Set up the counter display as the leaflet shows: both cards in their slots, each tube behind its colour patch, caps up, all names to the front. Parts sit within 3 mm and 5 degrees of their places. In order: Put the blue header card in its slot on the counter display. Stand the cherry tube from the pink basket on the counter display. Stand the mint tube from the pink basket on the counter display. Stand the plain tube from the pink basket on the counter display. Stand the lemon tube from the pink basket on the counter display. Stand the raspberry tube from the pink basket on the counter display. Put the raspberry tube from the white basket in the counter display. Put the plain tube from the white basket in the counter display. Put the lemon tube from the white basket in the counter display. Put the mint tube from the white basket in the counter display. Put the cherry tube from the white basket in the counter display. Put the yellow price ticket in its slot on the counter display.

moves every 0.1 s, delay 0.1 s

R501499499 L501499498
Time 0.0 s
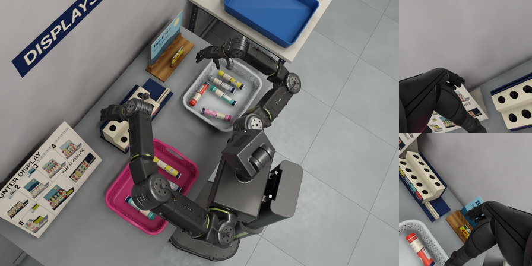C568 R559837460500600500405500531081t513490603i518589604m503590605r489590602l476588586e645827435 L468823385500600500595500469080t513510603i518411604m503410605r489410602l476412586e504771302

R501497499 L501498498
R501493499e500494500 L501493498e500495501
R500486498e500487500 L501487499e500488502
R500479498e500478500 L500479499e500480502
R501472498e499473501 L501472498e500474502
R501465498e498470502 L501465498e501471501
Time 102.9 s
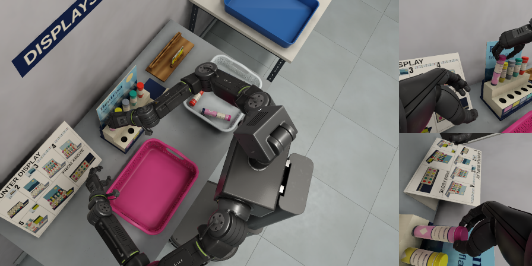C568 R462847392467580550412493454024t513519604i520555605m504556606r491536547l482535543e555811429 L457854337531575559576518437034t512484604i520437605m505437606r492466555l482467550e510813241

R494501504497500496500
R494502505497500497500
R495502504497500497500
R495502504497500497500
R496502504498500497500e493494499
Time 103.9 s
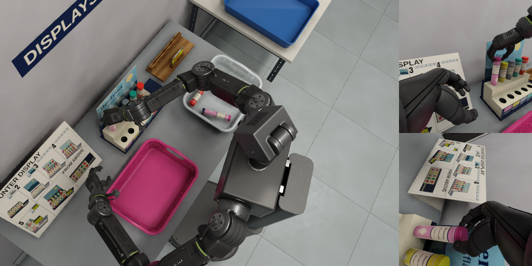C568 R458851395475586545411498454024t513518605i520555605m504556606r491536547l482535543e551808428 L457854337531575559576518437034t512484604i520437605m505437606r492466555l482467550e510813241

R500506501
R501507500
R501507500
R501507500
R501507500
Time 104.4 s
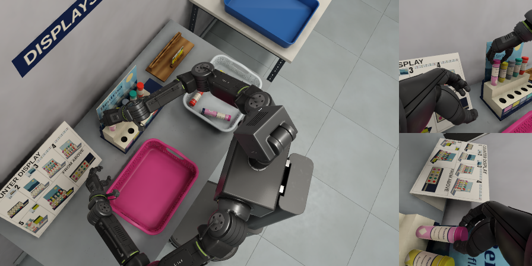C568 R457854395476586545411498454024t513518605i520555605m504556606r491536547l482535543e551809427 L457854337531575559576518437034t512484604i520437605m505437606r492466555l482467550e510813241

R501507500
R501507500
R501507500
R501507500
R501507500
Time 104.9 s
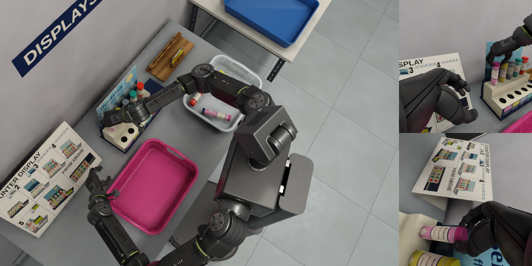C568 R457857395475586545411498454024t513518605i520555605m504556606r491536547l482535543e552810426 L457854337531575559576518437034t512484604i520437605m505437606r492466555l482467550e510813241

R501506500
hold
hold
hold
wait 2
R502500500
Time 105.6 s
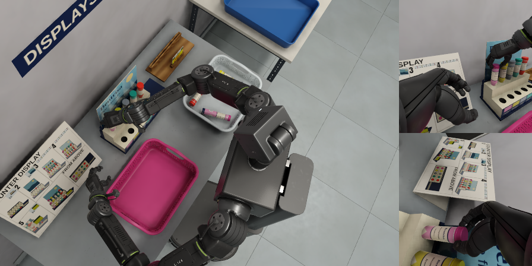C568 R457858395475586545411498454024t512518604i520555605m504556606r491536547l482535543e552811426 L457854337531575559576518437034t512484604i520437605m505437606r492466555l482467550e510813241

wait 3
Rt502518496i498492498m500490496
R501499500500500500500t501507499i499497500m500496499
Rt500499500i500501500m500501500
R501496500m500501500
R503486498t500499500i500502500m500502500
R508475495500498499500t500498500i500502500m500502500
R523475488498493498500t500496500i500506500m500506500r500500501l500500501
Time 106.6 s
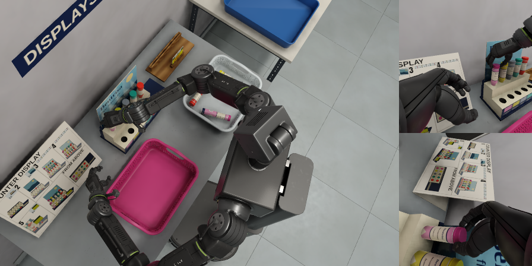C568 R458855395475586545411499454030t512516605i520557606m504559606r491536547l482535543e552810427 L456854337531575559576518437034t512484604i520437605m505437606r492466555l482467550e510813241

R539484482497487495500t500494499i500509499m500508499r500498503l500498502
R553501477496482494500t500497500i500507500m501506499r500499503l501497503e527494524
R560515475495479493500i500504500r500499505l500499503
R560524476494478492500t501501500r500499504l500500503
R557528477494479492500r500499504l500500503
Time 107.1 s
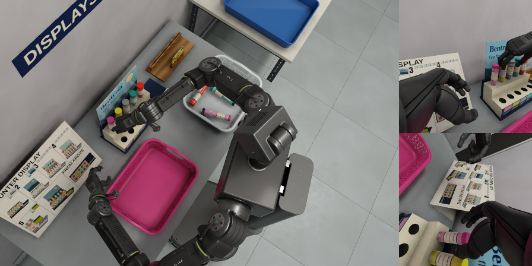C568 R475855386473590535423502436042t512512605i520566605m505566605r492534553l481533547e561808435 L457854337531575559576518437034t512484604i520437605m505437606r492466555l482467550e510813241

R550527480495482493500t500501500r500500502l501500501
R543524483496485494500r500500502l501500501
R530517488497489496500l500500501
hold
Rl500500501
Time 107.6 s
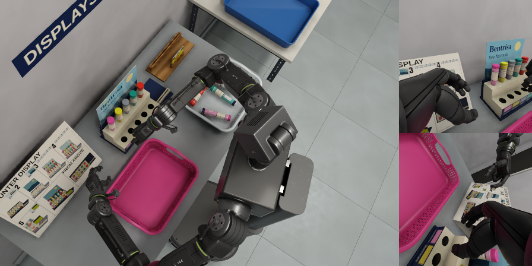C568 R490863380473593525437503422041t512512605i520566605m505566605r492534556l482533549e569809439 L457854337531575559576518437034t512484604i520437605m505437606r492466555l482467550e509813241

hold
hold
hold
hold
B498495500
B494486500
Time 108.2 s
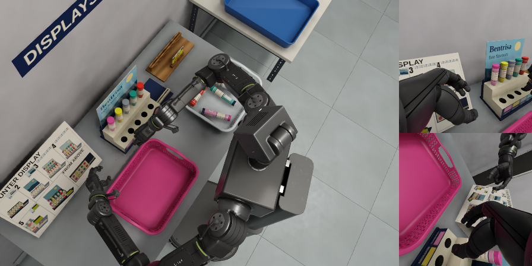C568 R491864380473593525438503422041t512512605i520566605m505566605r492534556l482533550e569808439 L457854337531575559576518437034t512484604i520437605m505437606r492466555l482467550e510813242

B490474500
B486464500
B482455500
B479448500
R502499500 B477443501
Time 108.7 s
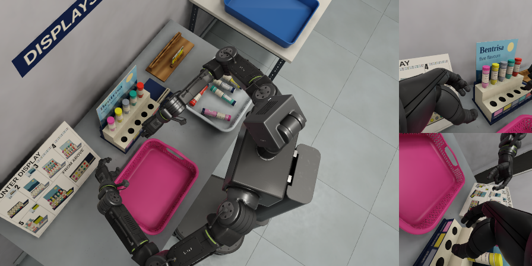C568 R502864394473593525438503422041t512512605i520566605m505566605r492534556l482533550e583808455 L468854351531575559576518437034t512484604i520437605m505437606r492466555l482467550e523813258

B475439501
B474436500
B474435500
B475437500
B476440501
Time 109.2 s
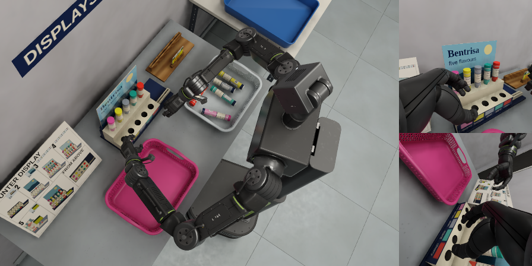C568 R525864421473593525438503422041t512512605i520566605m505566605r492534556l482533550e605808482 L491854377531575559576518438034t512484604i520437605m505437606r492466555l482467550e546813285

B478445500
B481452500
B484461500
B488471501
B492481500
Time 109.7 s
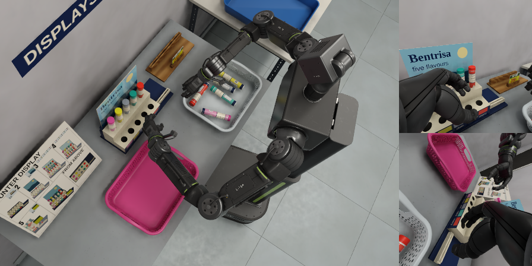C568 R543864442473593524438503422041t512512605i520566605m505566605r492534556l482533550e621809501 L509854399531575559576518438034t512484604i520437605m505437606r492466555l482467550e562813304

B496491500
hold
hold
hold
hold
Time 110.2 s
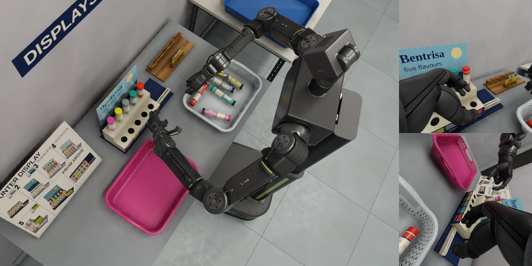C568 R545864444473593525438503422041t512512605i520566605m505566605r492534556l482533550e623808503 L511854400531574559576518438034t512484604i520437605m505437606r492466555l482467550e564813306

hold
hold
hold
hold
R511504495500497500500t500502500i500498500m500498500 L501495492498498504500t500503501i500498500m500498500
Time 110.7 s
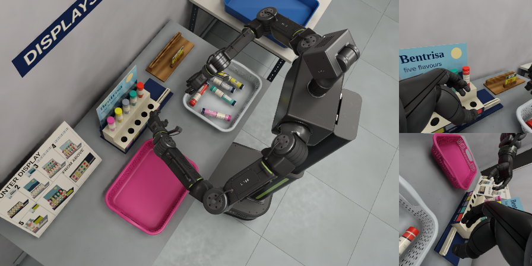C568 R545864444473593525438503422041t512512605i520566605m505566605r492534556l482533550e623808503 L511854401531575559576518438034t512484604i520437605m505437606r492466555l482467550e564813306

R523508491500493501500t500503500 L501490485496496508500t500508501i500492500m500492500
R537514487500489501500t501512498i499494499m500494499r500500498l501500499 L501484477493493513500t501510500i500491500m500491500
R545518483500486502500t500502500i500499500m500499500r500500499l501500500 L502480472491492515500i500493500
R551522481500485502500t501510498i500494499m500495499r500500499l500500499 L502476468490491518500
R554525479499483502500t500496501i500501501m500501501r500500501l500500501 L502475466489491519500t500501500
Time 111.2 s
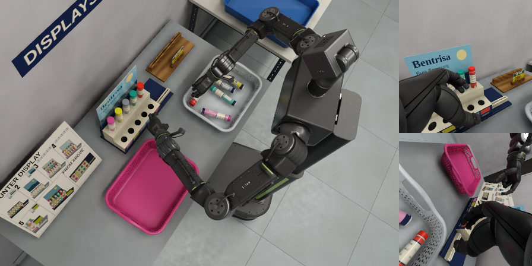C568 R555868440469593522447502415031t513519604i520562605m505562605r492534555l482533549e630810505 L510850393517582554578523442053t513494605i520428606m505428606r492466555l482467550e566806296

R555527479499483502500i500501500 L501474465489490520500
R555529479499483502500 L501475464489490520500
R551532481500484502500 L500475464489489520500
R544535483500485501500 L500476465489489520500
R531537488500488501500 L500477467489490520500
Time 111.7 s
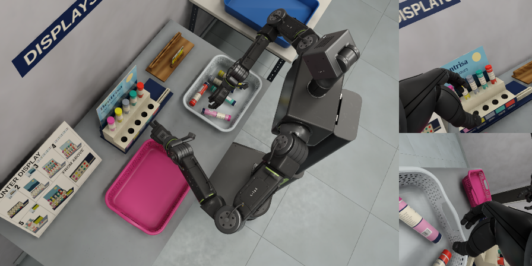C568 R575879433463592514467501406034t513516605i520562605m505563606r492534556l482533550e640813505 L510841379488590542578535448054t513494605i520428606m505428606r492466555l482467550e575801285

R517537493 L500479469490491518500
R506534497500495500500 L500481473491492516500
R500529499 L500484477493493514500
R498520500 L500489484
R499511501500500500500
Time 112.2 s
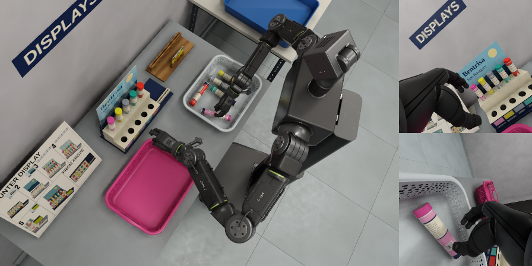C568 R580893430461592510476501403034t513516605i520562605m505563606r492534556l482533550e639817502 L509833368464589528575545452054t513494605i520428606m505428606r492466555l482467550e581798279

hold
L502499499499500501500
hold
hold
hold
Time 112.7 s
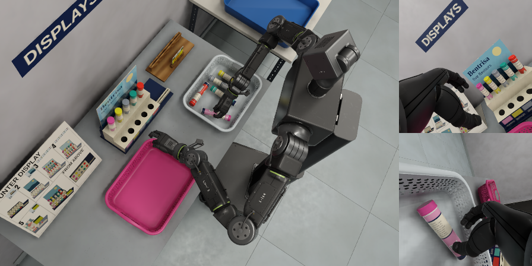C568 R580894430461592510476500403034t513516605i520562605m505563606r492534556l482533550e639818501 L509832366461588526574547451054t513494605i520428606m505428606r492466555l482467550e581798279

R500501500
R499503500
R498505501
R498506501499500499500
R498506501
R498506500
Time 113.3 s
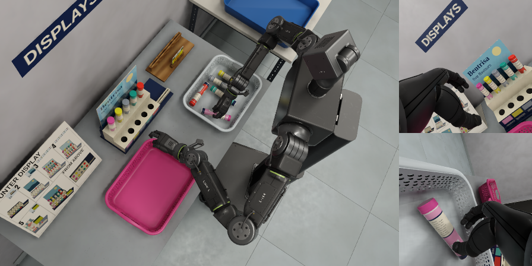C568 R579896431462592509476500403034t513516605i520562605m505563606r492534556l482533550e638818501 L509832366461588526574547451054t513494605i520428606m505428606r492466555l482467550e581798279

R498507501
R498507501
R498506501
R498506501
R498506501
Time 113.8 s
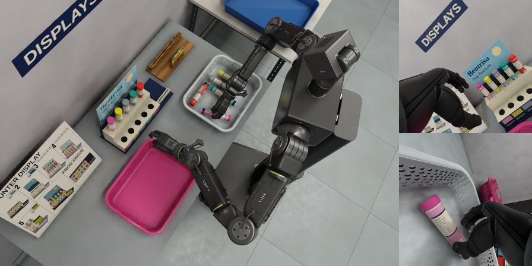C568 R578899431462592509476500403034t513516605i520562605m505563606r492534556l482533550e637819500 L509832366461588526574547451054t513494605i520428606m505428606r492466555l482467550e581798279

R498506501
R498507501
R498506500
R498506500
R499507501
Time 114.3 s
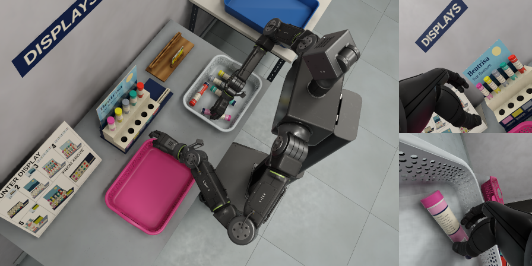C568 R577902431462592509476500403034t513516605i520562605m505563606r492534556l482533550e635820499 L509832366461588526574547451054t513494605i520428606m505428606r492466555l482467550e581798279

R499507501
R499506501
R499504501
hold
hold
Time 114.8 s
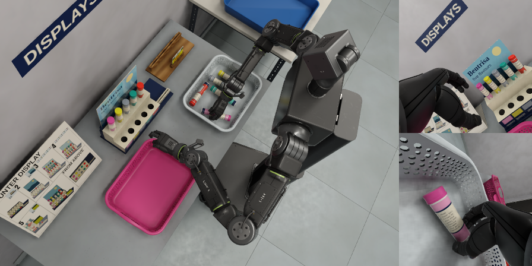C568 R576904431462592509476500403034t513516605i520562605m505563606r492534556l482533550e634821498 L509832366461588526574547451054t513494605i520428606m505428606r492466555l482467550e581798279

R501500500
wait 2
Rt500506500i500495501m500493500
Ri500490501m500489500
Rt500506500i500494500m500494500
Rt500501499i500496499m500498499
Rt501513497i499495498m500495497r500500499l500500499
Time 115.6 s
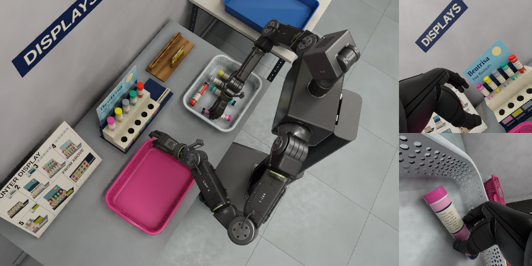C568 R576904431462592509476500403025t513519605i520556606m505557606r492534556l482533550e634821498 L509832366461588526574547451054t513494605i520428606m505428606r492466555l482467550e581798279

Rt502523493i499490497m499490496r500500497l500500498
Rt502529490i498487496m499487495
Rl501500498
R502494500i498486496m500486495r500500498l501500498 L504499502499502501500
R503483499r500500498 L510499506498506504500
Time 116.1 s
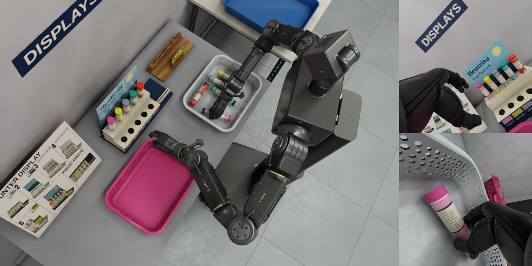C568 R576904431462592509476500403023t513521604i520556606m505556605r492534552l483533547e635821498 L509832366461588526574547451054t513494605i520428606m505428606r492466555l482467550e581797279

R503470499500500499500r500500498l500500498 L518499511497511507500
R503459499499501497500 L525499516496515510500
R501454500497502493500r500500498l500500498 L529498520495518512500
R498453500495505489500 L531498521494520513500
R496458500494506485500 L532498522494522514500
